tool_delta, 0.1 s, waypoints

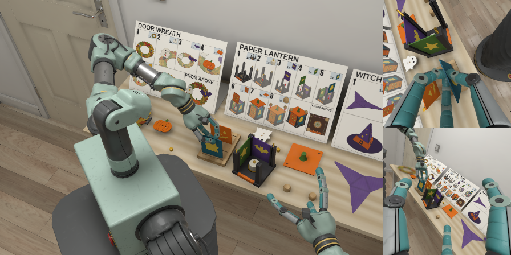R 207 1000 645, -21 7 98, 98 8 20, 142, tips 0 -82 147, 71 41 147, -71 41 147. L -22 1189 1008, 51 82 -25, -43 -1 -90, 0, tips 0 7 146, 5 -5 145, -5 -5 146. Base. Camera 1312, -6 74 67, 100 8 0

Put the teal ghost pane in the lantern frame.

R500500500 L529490487513492475538t500470478i469519471m531520468 B500500500
